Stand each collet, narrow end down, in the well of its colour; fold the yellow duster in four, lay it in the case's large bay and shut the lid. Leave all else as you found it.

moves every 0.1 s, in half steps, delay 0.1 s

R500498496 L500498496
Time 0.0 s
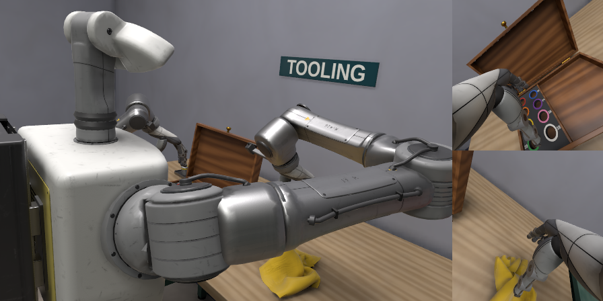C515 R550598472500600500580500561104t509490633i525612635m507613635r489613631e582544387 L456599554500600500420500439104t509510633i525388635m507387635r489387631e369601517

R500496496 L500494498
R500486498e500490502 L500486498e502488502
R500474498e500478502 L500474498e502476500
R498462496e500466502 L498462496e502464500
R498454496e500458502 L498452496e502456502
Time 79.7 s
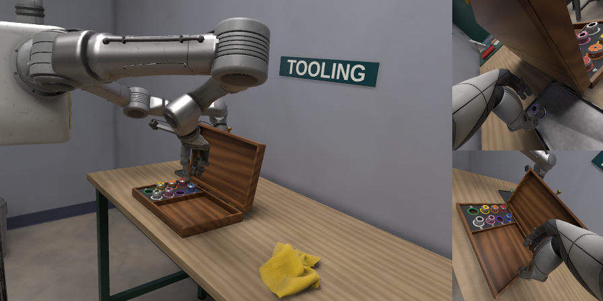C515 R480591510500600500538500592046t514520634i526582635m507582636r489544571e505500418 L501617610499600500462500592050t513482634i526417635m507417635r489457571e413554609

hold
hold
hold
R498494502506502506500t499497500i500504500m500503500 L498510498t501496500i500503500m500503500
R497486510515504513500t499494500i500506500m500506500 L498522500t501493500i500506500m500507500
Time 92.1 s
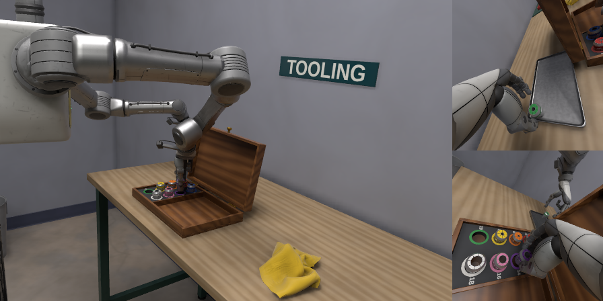C515 R465617565500600500493500600024t515530634i526571635m506570636r489547560e501512481 L473617647500600499406500534058t513486634i526412635m507412635r489456571e368562626

Rt501525492m500488496
Rt501525491i497487496m500488495
Rt501526491 L498496498
Rt501526491
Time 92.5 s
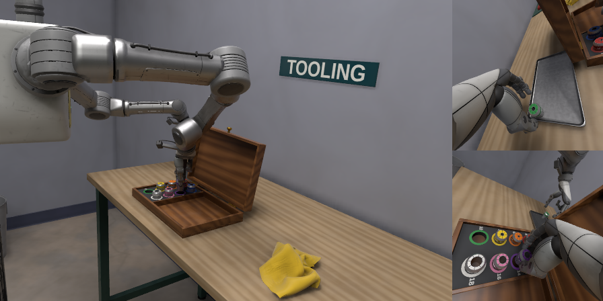C515 R465617565500600500493500600024t515530634i526571635m507570636r489547560e501512481 L473617647500600499406500534058t513486634i526412635m507412635r489456571e368562626

Rt501526491
Rt501526491
Rt501526491 L500498496t500498500i500501500m500501500
R500500496t501526491 L500508498t501495500i500505500m500504500
R500504496t501526491 L500520498t501492500i500508500m500508500
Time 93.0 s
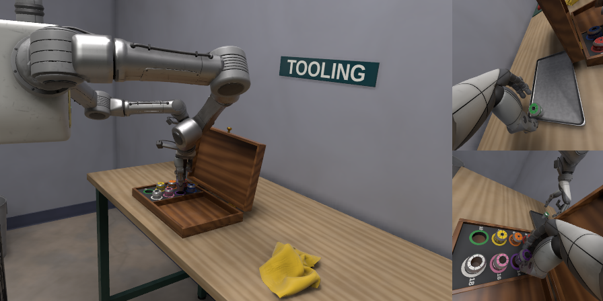C515 R465617565500600500493500600024t515530634i526571635m507570635r489547560e501512481 L473617647500600499406500534056t513485634i526413635m507413635r489456571e369562626

R500510496t501526491 L500530498t502490500i500510500m500510500
R498514496t501526491 L500530498t502490500i500511500m500511500
R498516496t501526491 L500522498t501491500i500511500m500511500
R498518496t501526491 L498512496t501491500i500505500m500506500
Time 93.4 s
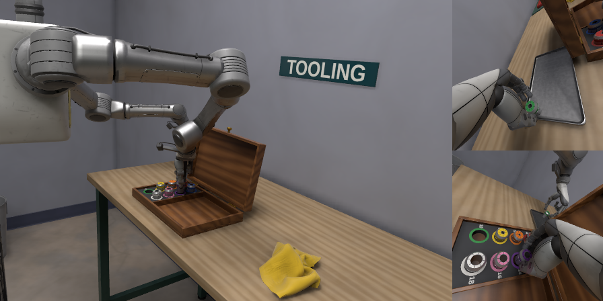C515 R466620565500600500493500600024t515530634i526571635m507570635r489547560e501515482 L473623647500600499406500534032t515473634i526426636m507426635r489456571e370564624

R498516496t501526491 Lt500500501i500505500m500501500
R498510496t501526491 L498500496t500492498i499505499m499504499r500500499
R498504498t501526491 Lt502480493i498511496m499510496r500500497
Rt501526491 Lt503469488i497515495m499514494
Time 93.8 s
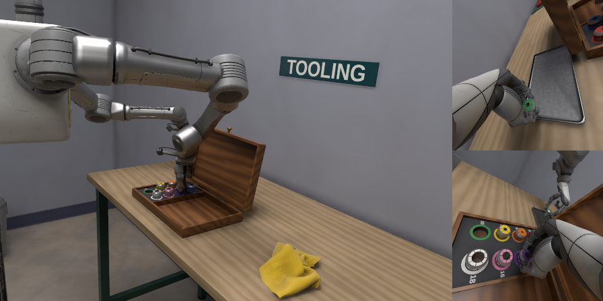C515 R466623565500600500493500600024t515530634i526571635m507570635r489547560e501517482 L473624647500600499406500534026t515472634i526430636m507429635r489456570e370565624

Rt501526491 Lt503470489r500500497
Rt501526491 L500494498t503470489i498517495m500515494r500500497
Rt501526491 L500484498t503470489r500500497
Rt501526491 L500470498t502470489r500500497
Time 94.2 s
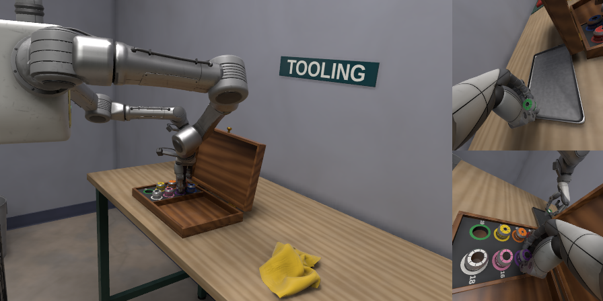C515 R466623565500600500493500600024t515530634i526571635m507570635r489547560e501517482 L473624647500600499406500534024t515470634i526430636m507430635r489456566e370564624

Rt501526491 L500454496t502472490i497515495m499514495r500499497
Rt501526491 L498446496t502473490m499513495r500499497
Rt501526491 L498450496t502474491i498514495r500499497
Rt501526491 L498460498t502475492m500512496r500499498
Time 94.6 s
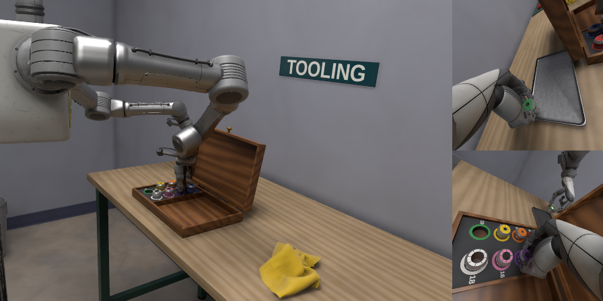C515 R466623565500600500493500600024t515530634i526571635m507570635r489547560e501517482 L473616647500600500406500534024t515470634i526430636m507430635r489455562e368561627

Rt501526491 L500476496t501476492i498513496r500499499
Rt501526491 Lt501476492r500498499
Rt501526491 Lt501477492i497512496m499511495
Rt501526491 Lt501478493
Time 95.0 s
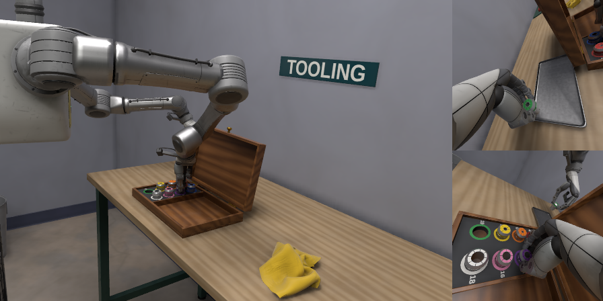C515 R466623565500600500493500600024t515530634i526571635m507570635r489547560e501517482 L473612647500600499406500534024t515470634i526430636m507430635r489453560e368560627

Rt500521494i499489497m499490497 Lt501478493
Rt500508498i500496499m500496499 L491494487500508500500t501477493
Rt500499500i499500500m501500500 L482492473498518500500t501476492
R498496496i499501500m501500500 L462488449496526500500t501476492
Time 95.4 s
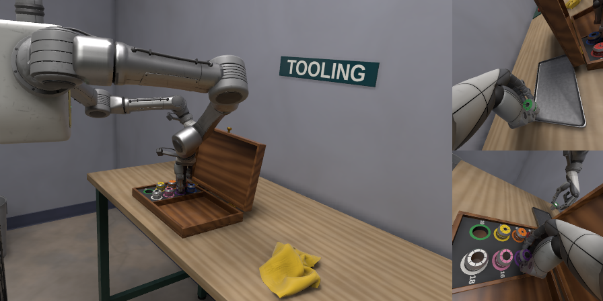C515 R466623565500600500493500600026t515529634i526571635m507571636r489547560e501517482 L472612646500600499407500537024t515471634i525431635m506430635r489453560e367560627

R498492496m500501500 L442486426494530500500t501475492i498513496
R498474494t500500499i500501500 L429486411494532500500t501475492m500512496
R497452492t500499499i500503499m500503499 L427486409496532500500t501474492
R504442470500508500500t499495500i500506500m500507499r500499503 L433490407496536500500t501475492m500512495
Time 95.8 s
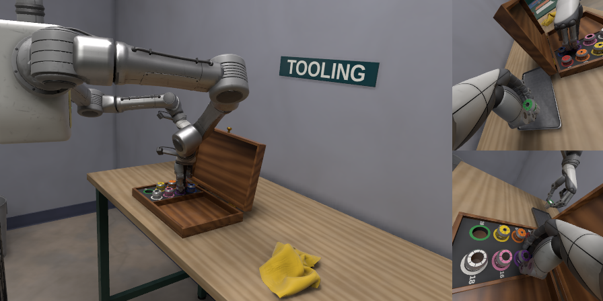C515 R466620565500600500493500600029t515528634i526573635m507572636r489547560e501513481 L460610631500600497417502556024t515471634i525430635m507430635r489453560e355560628

R512442443500516500500t499492500i500509500m500509499r500499505 L439494402496538500500t501475492
R522446416500518502500i500506500m500507500r500499506 L450496395496536500500t501476492
R523452402500518502500i500503500m500503500r500499506 L460496391498532500500t501476492m499511495
R522456396500520502500r500498505 L468498388500528500500t501476492
